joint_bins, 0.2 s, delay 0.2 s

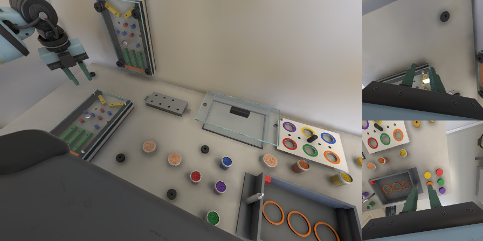R joints 131 79 -74 128 106 -107 51, 372 -366 182, 0 0 -100, 0 -100 0, 26. L joints 104 81 -63 97 -94 96 74, 467 531 92, 5 2 -100, 85 -52 3, 33. Torso joints 317. Base. Camera 209 30 429, 55 24 -80, 40 -91 0

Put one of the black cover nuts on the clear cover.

128 128 128 128 128 128 128 60 148 107 112 78 119 123 69 78 128 128 128 128
